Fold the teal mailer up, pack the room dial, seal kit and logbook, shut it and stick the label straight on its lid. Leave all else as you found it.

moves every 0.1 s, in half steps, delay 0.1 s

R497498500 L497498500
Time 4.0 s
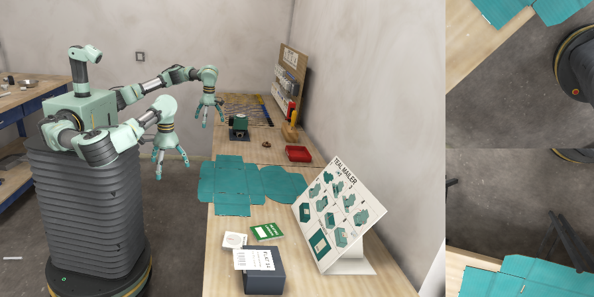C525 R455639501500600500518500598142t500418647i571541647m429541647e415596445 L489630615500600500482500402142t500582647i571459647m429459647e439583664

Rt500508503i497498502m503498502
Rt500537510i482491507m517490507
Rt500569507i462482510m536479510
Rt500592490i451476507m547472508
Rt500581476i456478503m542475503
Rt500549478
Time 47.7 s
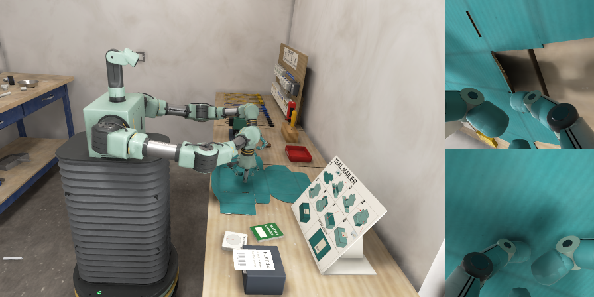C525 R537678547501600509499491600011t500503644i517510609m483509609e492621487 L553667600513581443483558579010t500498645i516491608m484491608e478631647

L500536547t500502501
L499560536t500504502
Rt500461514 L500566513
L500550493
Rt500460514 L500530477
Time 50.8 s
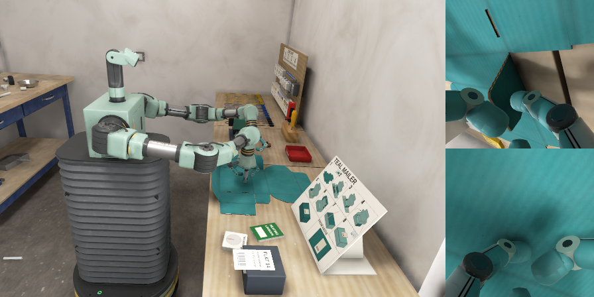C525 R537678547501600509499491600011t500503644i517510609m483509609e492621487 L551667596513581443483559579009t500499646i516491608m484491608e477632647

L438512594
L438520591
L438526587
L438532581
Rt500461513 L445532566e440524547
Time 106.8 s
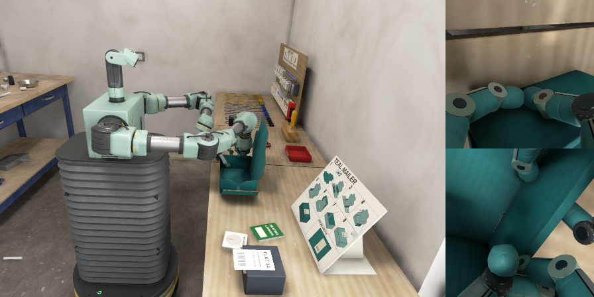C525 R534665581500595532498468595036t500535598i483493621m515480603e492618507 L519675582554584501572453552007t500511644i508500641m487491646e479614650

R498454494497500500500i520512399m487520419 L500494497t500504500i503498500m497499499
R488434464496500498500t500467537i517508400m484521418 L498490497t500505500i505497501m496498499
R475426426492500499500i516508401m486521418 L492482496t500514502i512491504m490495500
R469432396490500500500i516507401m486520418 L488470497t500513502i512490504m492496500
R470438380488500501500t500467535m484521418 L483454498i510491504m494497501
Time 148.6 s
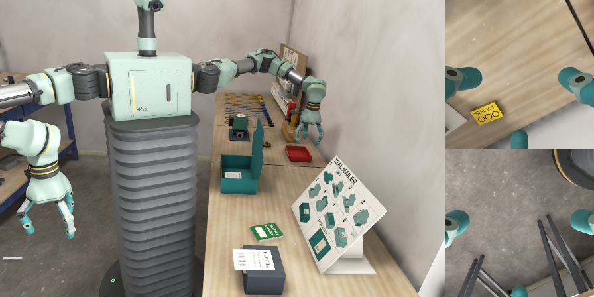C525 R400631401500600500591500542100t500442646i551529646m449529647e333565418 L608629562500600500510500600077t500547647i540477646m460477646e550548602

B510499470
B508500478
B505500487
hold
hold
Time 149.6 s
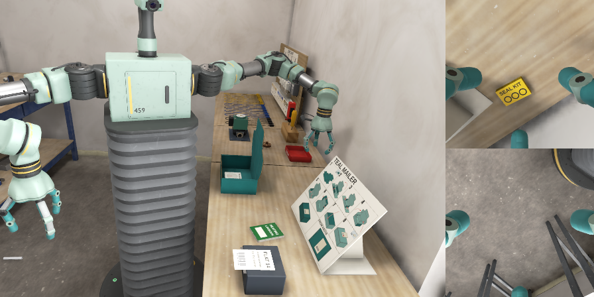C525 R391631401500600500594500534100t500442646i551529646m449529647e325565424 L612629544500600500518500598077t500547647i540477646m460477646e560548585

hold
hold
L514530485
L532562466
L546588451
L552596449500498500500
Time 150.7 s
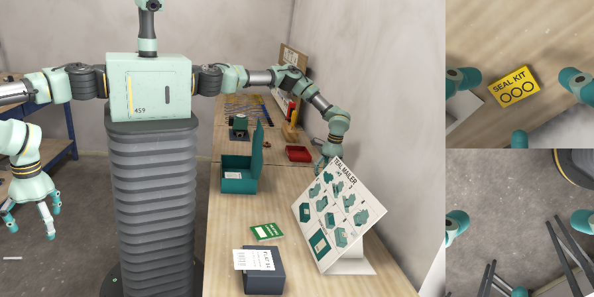C525 R391631401500600500594500534100t500442646i551529646m449529647e325565424 L625654530499600500517501598077t500547647i540477646m460477646e574559563

L525580474
L515572484
L508566491
L503554498
L500542500t500496500i496502500m504502500
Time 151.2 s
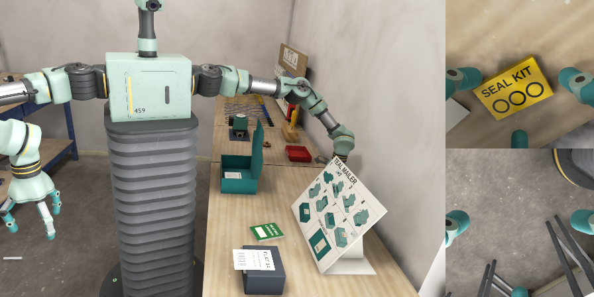C525 R391631401500600500594500534100t500442646i551529646m449529647e325565424 L631672524500600500517500599077t500547647i540477646m460477646e580568545

L498524501t500488500i489506500m510506500
L497510500t500488500m510506500
Lt500488500i490505500m510506500
Lt500496499i494503499m506504499
Lt500492498i490506497m511506497
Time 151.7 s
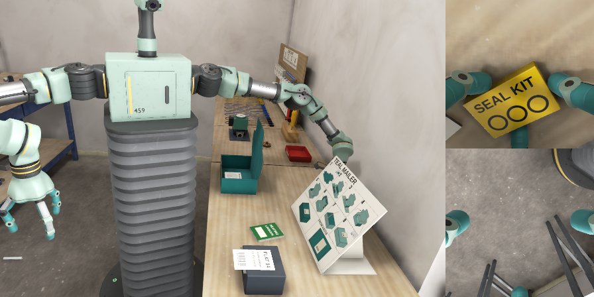C525 R391631401500600500594500534100t500442646i551529646m449529647e325564424 L631677524500600500517500599057t500536647i532482646m468481647e580573540

L498498501t500490496i485508495m515508495
L498488501t500490497
L497474502
L496452505t500493498m514506496
L492434509
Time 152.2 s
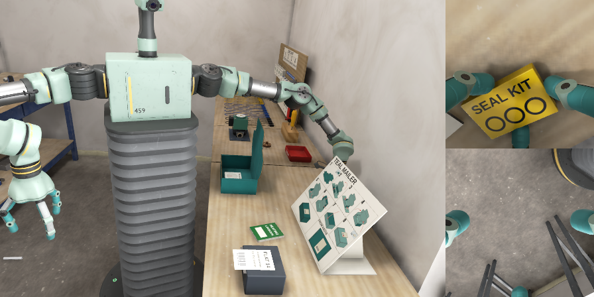C525 R391631401500600500594500534100t500442646i551529646m449529647e325565424 L631675524500600500517500599052t500533646i531484646m470484646e580572541

L486418515i486506496m514505496
L480410523
L468406531
L457404540e461466604
L450404547e453468608
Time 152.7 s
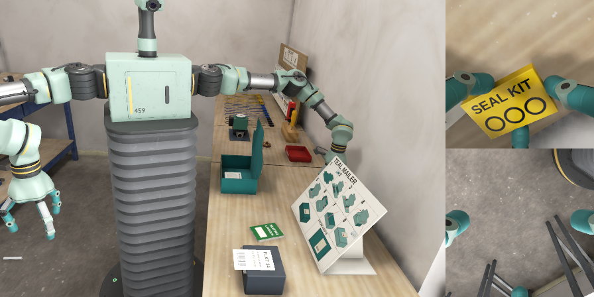C525 R391631401500600500594500534100t500442646i551529646m449529647e325565424 L628659528500600500517500599052t500533646i531484646m470483646e577562556

L446404551e448470601
L444402552e447468592
L443402550e445466584
L444404552i485505496m514505496
L446410548
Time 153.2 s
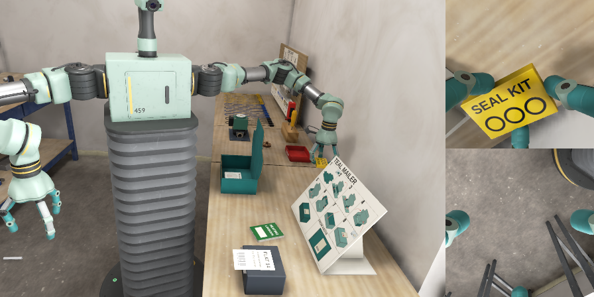C525 R391631401500600500594500534100t500442646i551529646m449529647e325565424 L617639538501600500517500599052t500533646i531484646m470483646e566555578

L461434534
hold
L492486506m515504496
hold
hold
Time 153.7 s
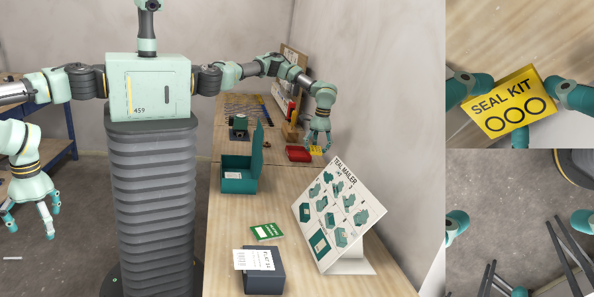C525 R391631401500600500594500534100t500442646i551529646m449529647e325565424 L611629544500600500517500599052t500532646i531483646m470483646e559550587

hold
hold
hold
Lt500494499i484505496 B500500504
B499499511
B498499520
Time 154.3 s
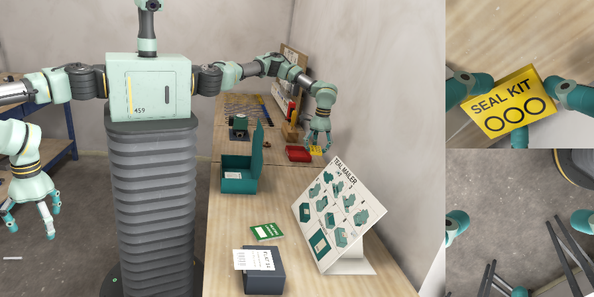C525 R391631401500600500594500534100t500442646i551529646m449529647e325565424 L611629544500600500516500599052t500532646i531483646m470483646e558549587

B498498529
B497498537
B496498544
Lt500495498i483505494m515504495 B496497551
B496496558
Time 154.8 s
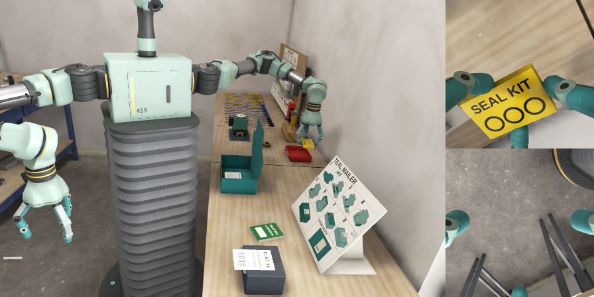C525 R403631397500600500589500545100t500442646i551529646m449529647e335565413 L605629565500600500505500600052t500532646i531483646m470483646e548549601

B495496564
Li485504496 B494496569
Lt500495499m516504496 B494496574
B494496578
Li484505495 B494495581
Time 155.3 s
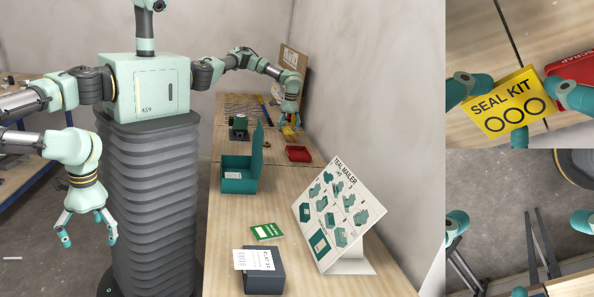C525 R430631395500600500576500565100t500442646i551529646m449529647e360565393 L586629605500600500481500598052t500532646i530483646m470482646e522549627

B494495583
Lm516504495 B493495584
Lt500496499i484504495 B493495585
B493495585
B494495584
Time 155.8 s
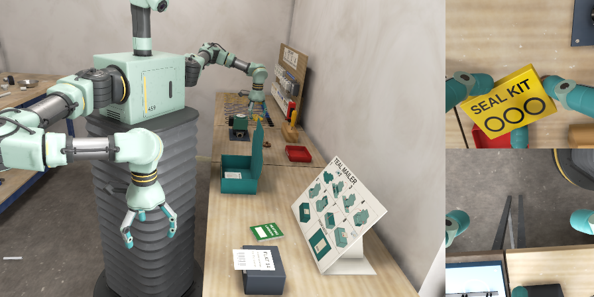C525 R464631401500600500553500585100t500442646i551529646m449529647e397565378 L549629648500600500452500588052t500532646i530483646m470482646e481549650

B494495582
B494495579
B494495575
B494496571
B495496566
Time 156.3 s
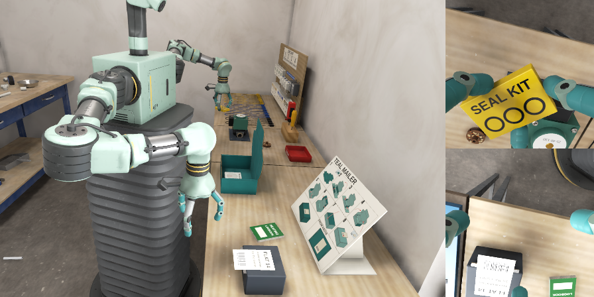C525 R493631416500600500526500597100t500442646i551529646m449529647e436565374 L501629678500600500429500570052t500532646i530483646m470482646e436550659

B495497560
B496497553
B496497547
B497497539
B498498531
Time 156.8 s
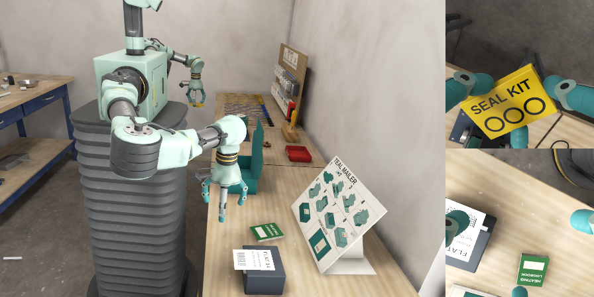C525 R510631432500600500504500600100t500442646i551529646m449529647e464565379 L463629689500600500415500553052t500532646i530483646m470482646e403550658

Lt500497499 B498499523
B499499515
B499500507
Li484503495
hold
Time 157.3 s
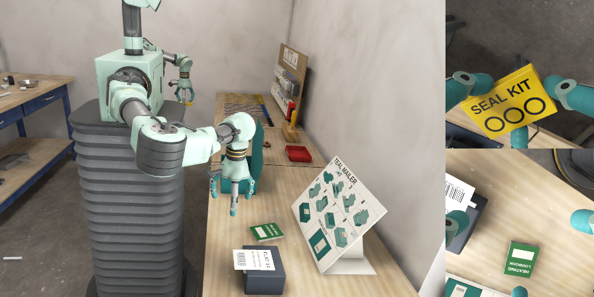C525 R516631438500600500497500600100t500442646i551529646m449529647e474565382 L449629691500600500412500547052t500532646i530483646m470482646e392550655

hold
Lm516503495
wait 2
L520504460500508500500
L541512422500518500500
L560518390500524500500
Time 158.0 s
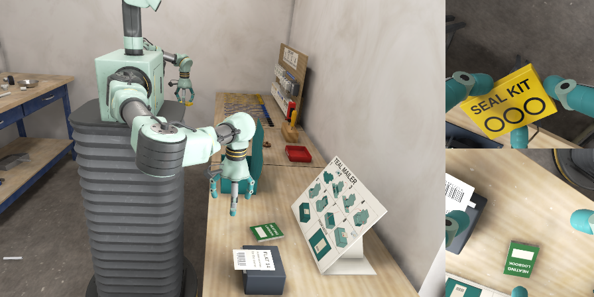C525 R516631438500600500497500600100t500442646i551529646m449529647e473565382 L449629690500600500412500547052t500532646i530482646m470482646e392549655

L566518381500526500500e527510512
L566518381500526500500i483503495e534516515
L566518381499526498500
L564520382499526498500
L564520382499526498500
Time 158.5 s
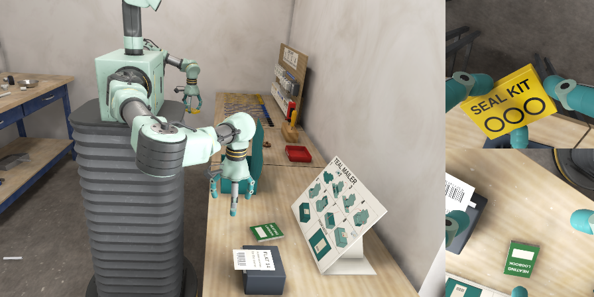C525 R516631438500600500497500600100t500442646i551529646m449529647e473565382 L463634667500600500422500563052t500532646i530482646m470482646e397551658

L564518382500526500500
L566518381500526500500
L566518381500526500500
L566520381499526498500
L564520382499526498500
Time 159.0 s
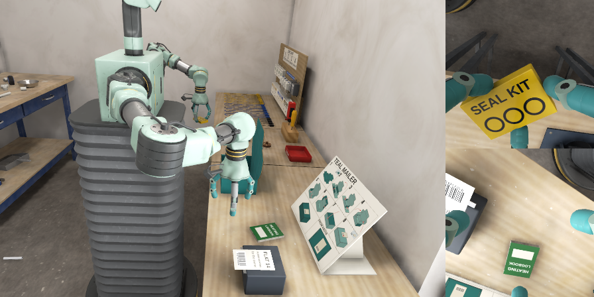C525 R516631438500600500497500600100t500442646i551529646m449529647e473565382 L477638642500600501435499576052t500532646i530482646m470482646e414556662

L564520382499526498500
L563518380500526500500
L564520382500526500500e644544482
L564520382500526500500e647538472
L565518384499526498500e648538457
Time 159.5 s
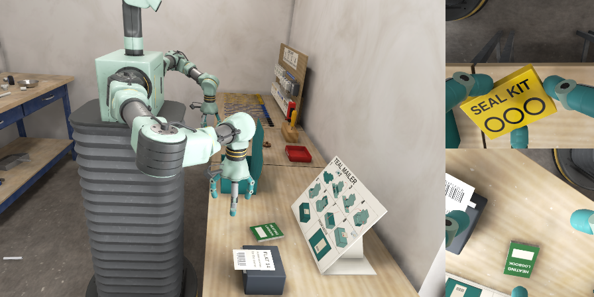C525 R516631438500600500497500600100t500442646i551529646m449529647e473565382 L491643617500600500451500587052t500532646i530482646m470482646e441565662

L565518384499526498500
L564518382500526500500
L564520382500526500500
L564520382500526500500
L564520382499526498500m516503496
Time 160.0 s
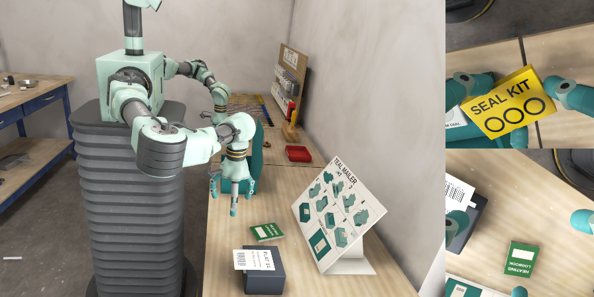C525 R516631438500600500497500600100t500442646i551529646m449529647e473565382 L506648593500600500469500595052t500532646i530482646m470482646e471573651

L564520382499526498500t500498500e614524405
L564520382499526498500
L565518384500526500500
L562518386500526500500
L556516398500524500500t500497499
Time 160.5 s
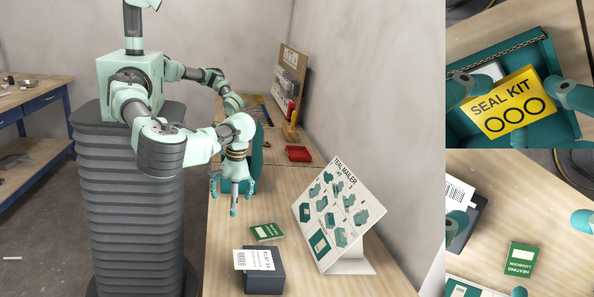C525 R516631438500600500497500600100t500442646i551529646m449529647e473565382 L520652568500600500487500599052t500532646i530482646m470482646e494578631

L537510430499516498500
hold
hold
L498498501
hold
